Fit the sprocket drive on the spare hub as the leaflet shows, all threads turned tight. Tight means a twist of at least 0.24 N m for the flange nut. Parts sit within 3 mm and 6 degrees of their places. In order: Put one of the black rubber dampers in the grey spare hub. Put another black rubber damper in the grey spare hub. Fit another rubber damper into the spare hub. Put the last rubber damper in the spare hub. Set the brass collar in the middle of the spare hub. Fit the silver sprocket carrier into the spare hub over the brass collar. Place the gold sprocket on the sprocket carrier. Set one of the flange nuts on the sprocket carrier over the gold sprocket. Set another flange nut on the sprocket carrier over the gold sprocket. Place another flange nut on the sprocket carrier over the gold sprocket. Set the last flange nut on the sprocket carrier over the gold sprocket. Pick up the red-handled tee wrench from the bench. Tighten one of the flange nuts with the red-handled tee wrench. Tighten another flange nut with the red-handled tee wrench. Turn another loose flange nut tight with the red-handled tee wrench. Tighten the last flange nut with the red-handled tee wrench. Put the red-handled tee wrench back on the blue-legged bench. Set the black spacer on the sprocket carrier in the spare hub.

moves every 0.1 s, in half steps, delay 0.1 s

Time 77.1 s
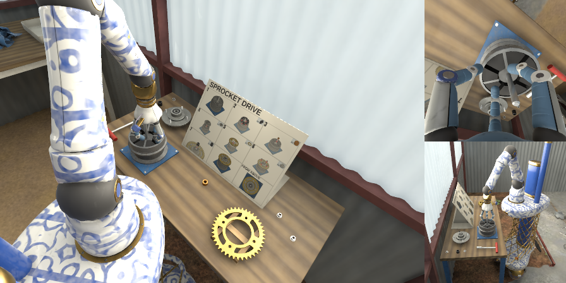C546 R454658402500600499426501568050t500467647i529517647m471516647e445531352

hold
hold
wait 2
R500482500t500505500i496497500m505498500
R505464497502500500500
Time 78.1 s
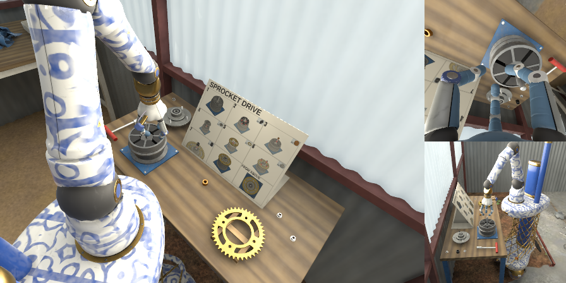C546 R463650397503599512431493572037t500474646i524514646m477513646e448525339

R598530444511522494500t500502499i497499499m503498499
R610536440496526497500t500504498i494497498m506497498
R615538437492528499500t500501500i499500500m501500500
R615538435494528499500t500498501i501501501m498501501
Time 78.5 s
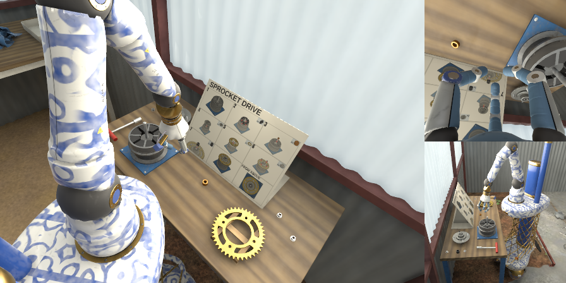C546 R485657385507599515445492583029t500477645i519511645m482511645e457526339

R609538438487526504500
R597542448480522511500i502501501
R566554466482516511500
R535562483487508508500
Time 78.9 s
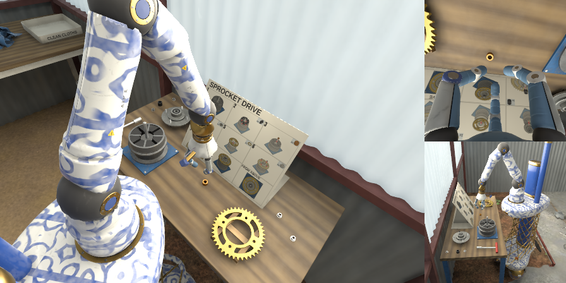C546 R504667373502600503460498592035t500474646i522513646m478513646e472532347

R513552494493504505500e532538543
R502538498e520526529
R498520500e508512511
Re504504503
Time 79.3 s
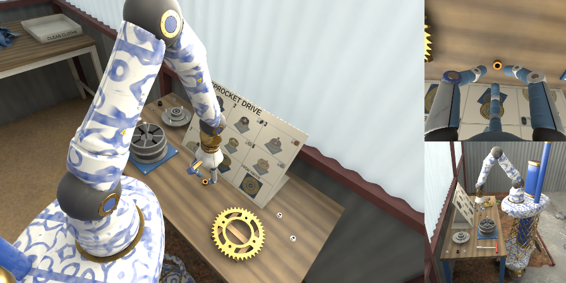C546 R506675372500600500461500592035t500474646i522513646m478513646e477538353

hold
hold
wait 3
R498514502
R495528503
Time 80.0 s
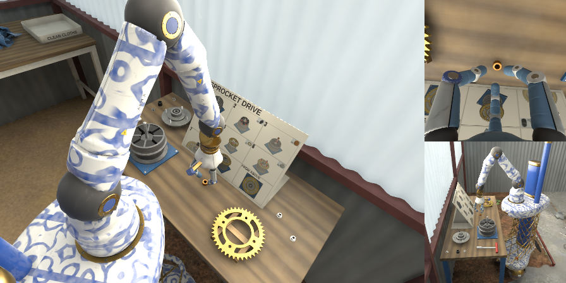C546 R505675372500600500461500592035t500474646i522513646m478513646e478539354

R495536503
R495536503
R498532502
R500524500
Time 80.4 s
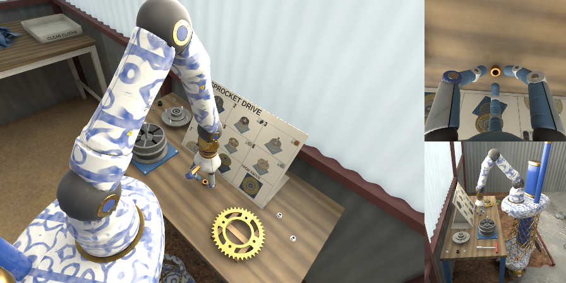C546 R504683373500600500461500592036t500474646i522513646m478513646e482544358

R500512500
hold
hold
hold
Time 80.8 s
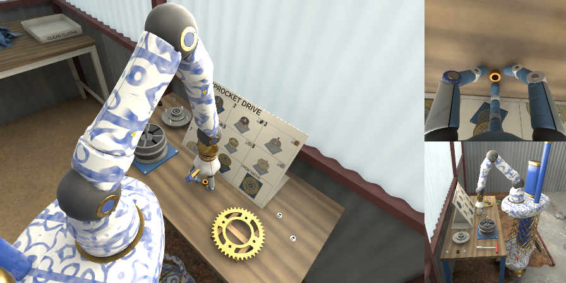C546 R504685373500600500461500592036t500474646i522513646m478513646e483545358

hold
Rt500505500i496497500m505497500
Rt500511500i491495500m509495500
Rt500512500i490494500m509495500
Rt500503499i496498498m504498498
Rt500505497i492495496m508495496
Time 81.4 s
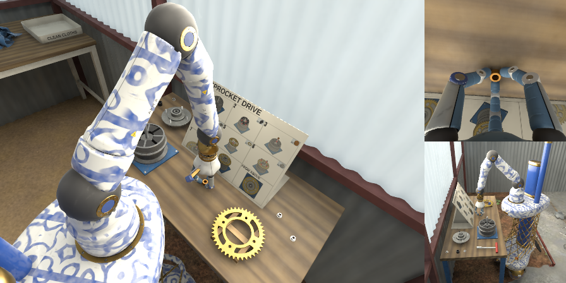C546 R504685373500600500461500592018t500483647i515509647m485509647e483545358

hold
Rt500505498i494497498m506497498
Ri495497499
Rm505497498
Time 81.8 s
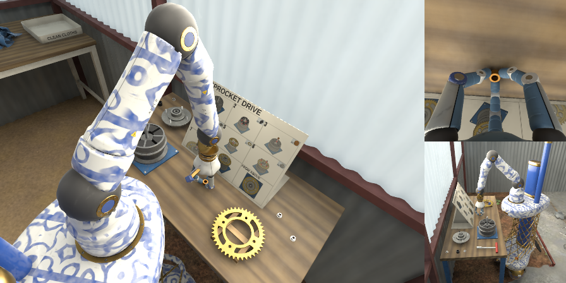C546 R504685373500600500461500592016t500483645i514508646m487508646e483545358

Ri495497498
hold
R500490500
R500472500
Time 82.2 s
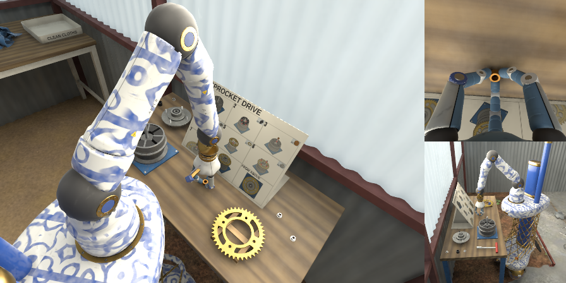C546 R504685373500600500461500592016t500483646i514508646m487508646e483545358

R491452505503498496500
R476434512509494491500
R451426527514492488500
R427426541518488489500
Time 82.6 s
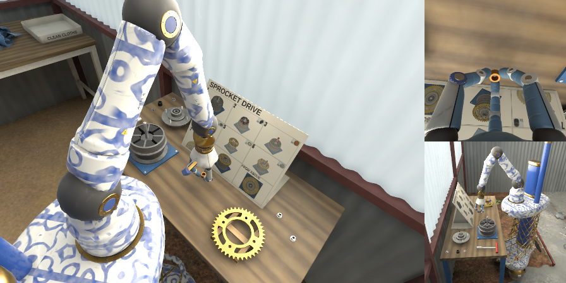C546 R500672376505600506458496591016t500483646i514508646m487508646e472535351

R411430555517484493500
R404430560512482498500i495496497m504496498
R399430561510480500500
R397430563514480500500
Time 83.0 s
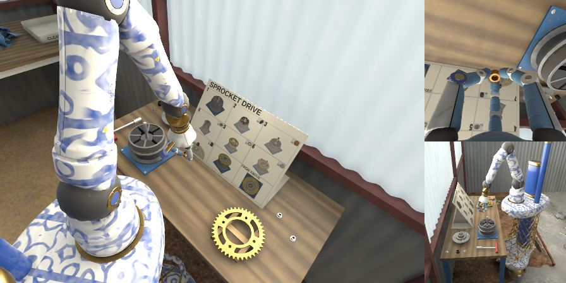C546 R480657389508598518447489584016t500483646i514508646m486507646e454526341

R402432560512482502500
R408432559506482503500
R415438556491484505500
R423444551474486508500
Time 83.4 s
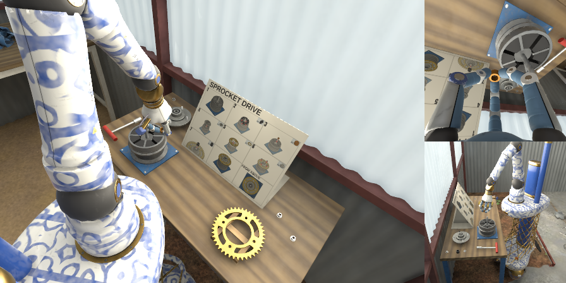C546 R460643401504598521437487576016t500483646i514508646m486507646e446523333

R432462546467486507500i496496498
R441486541471488506500
R459510528481492503500
R482524513491496503500
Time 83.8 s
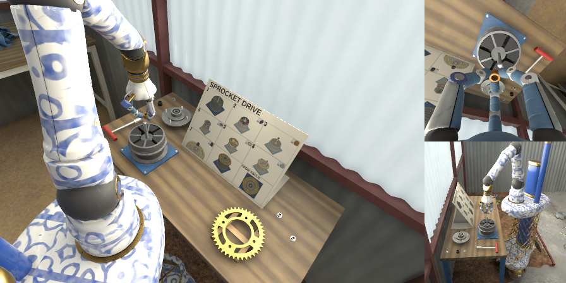C546 R448639409501600501431500572016t500483646i514507646m486507646e442527343

R495524503e488510522
R500514500500500500500e491504509
hold
hold
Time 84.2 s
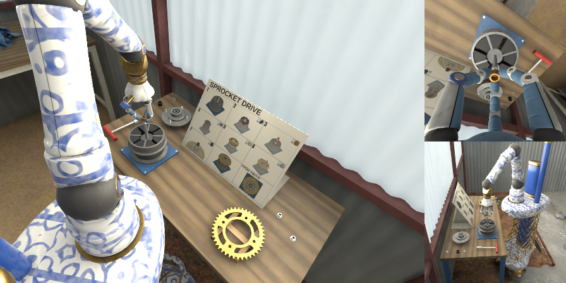C546 R448642409500600500431500572016t500483646i514507646m486507646e441528346

hold
hold
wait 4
R498508498
R497516495498500500500
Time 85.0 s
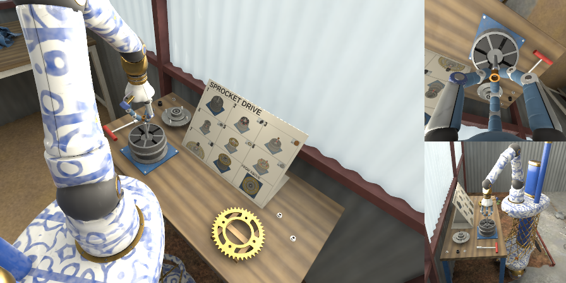C546 R448643409500600500431500572016t500483646i514507646m486507646e441528346

R498516498t500505498i496495497
R500512500
R500512498
R500514498
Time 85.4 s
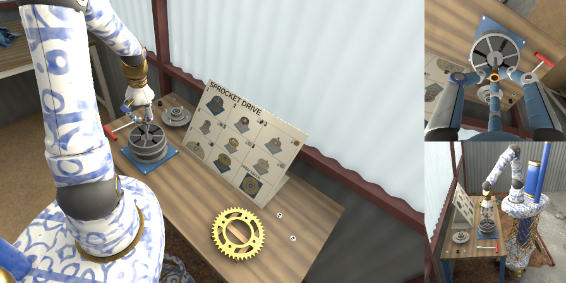C546 R447646409500600499431501572016t500483646i514507646m486507646e440529348

R500524500
R500534500
R500540498
R500540498
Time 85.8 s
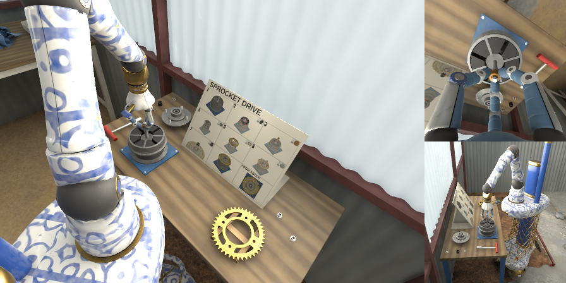C546 R447653409500600499431501572016t500483646i514507646m486507646e440532353

R502540498
R502538498
R500532498
R500522498t500505498i496496498m503495498
